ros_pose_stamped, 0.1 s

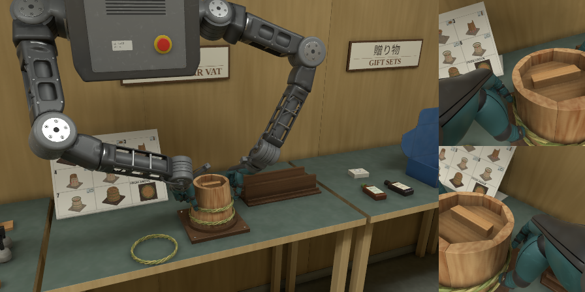R 23 -299 99, -4 30 -95, 98 18 2, 33, tips 15 14 124, 15 80 125, 7 44 74, -10 40 66. L -4 -143 101, 7 -32 -94, -98 -18 -1, 32, tips 15 -15 124, 15 -80 126, 6 -44 74, -10 -40 66. Base. Camera -1056 124 692, 89 -31 -33, -34 -94 -1
right_pose: {position: {x: 0.0225, y: -0.2990, z: 0.0993}, orientation: {x: -0.633, y: -0.759, z: -0.103, w: 0.110}}
right_gripper: {position: 0.0325}
right_thumb: {thumb_x: 0.0147, thumb_y: 0.0142, thumb_z: 0.1243}
right_index: {index_x: 0.0149, index_y: 0.0797, index_z: 0.1251}
right_middle: {middle_x: 0.0065, middle_y: 0.0438, middle_z: 0.0743}
right_ring: {ring_x: -0.0099, ring_y: 0.0402, ring_z: 0.0663}
left_pose: {position: {x: -0.0039, y: -0.1432, z: 0.1008}, orientation: {x: 0.757, y: -0.632, z: 0.131, w: 0.105}}
left_gripper: {position: 0.0318}
left_thumb: {thumb_x: 0.0151, thumb_y: -0.0147, thumb_z: 0.1244}
left_index: {index_x: 0.0155, index_y: -0.0795, index_z: 0.1258}
left_middle: {middle_x: 0.0061, middle_y: -0.0435, middle_z: 0.0741}
left_ring: {ring_x: -0.0099, ring_y: -0.0400, ring_z: 0.0657}
base: {forward: 0.0000, left: 0.0000, turn_left: 0.000}

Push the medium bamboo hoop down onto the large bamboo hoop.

right_pose: {position: {x: 0.0201, y: -0.2950, z: 0.0982}, orientation: {x: -0.631, y: -0.760, z: -0.104, w: 0.113}}
right_gripper: {position: 0.0177}
right_thumb: {thumb_x: 0.0187, thumb_y: 0.0169, thumb_z: 0.1246}
right_index: {index_x: 0.0167, index_y: 0.0737, index_z: 0.1244}
right_middle: {middle_x: 0.0067, middle_y: 0.0438, middle_z: 0.0744}
right_ring: {ring_x: -0.0099, ring_y: 0.0399, ring_z: 0.0664}
left_pose: {position: {x: -0.0014, y: -0.1468, z: 0.1001}, orientation: {x: 0.758, y: -0.629, z: 0.134, w: 0.106}}
left_gripper: {position: 0.0170}
left_thumb: {thumb_x: 0.0242, thumb_y: -0.0184, thumb_z: 0.1236}
left_index: {index_x: 0.0145, index_y: -0.0786, index_z: 0.1258}
left_middle: {middle_x: 0.0061, middle_y: -0.0437, middle_z: 0.0739}
base: {forward: 0.0000, left: 0.0001, turn_left: 0.000}
